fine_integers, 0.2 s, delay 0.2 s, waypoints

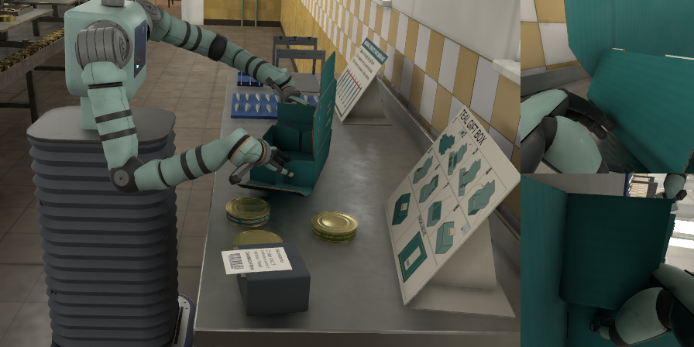R 504 -252 39, 77 5 -63, 8 98 17, 0, tips 13 35 103, 18 45 105, 4 46 106. L 543 52 67, -20 -71 -68, -89 42 -18, 40, tips 12 -13 104, 17 -66 106, 3 -66 105. Base. Camera 380 -1629 610, 3 92 -39, 100 -2 3
50370,-25153,3879,1763,22558,1486,0,1295,3471,10346,1751,4510,10518,377,4585,10551,54325,5241,6708,12290,-21154,7451,3999,1231,-1320,10409,1729,-6580,10564,331,-6577,10528,0,0,0

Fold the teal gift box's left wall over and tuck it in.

50445,-25169,3418,1758,22422,1485,0,1480,4619,9932,1675,3483,10074,392,4261,10410,54201,3301,7609,10433,-24241,6901,3984,1242,-1317,10410,1693,-6616,10515,333,-6582,10524,-5,18,6
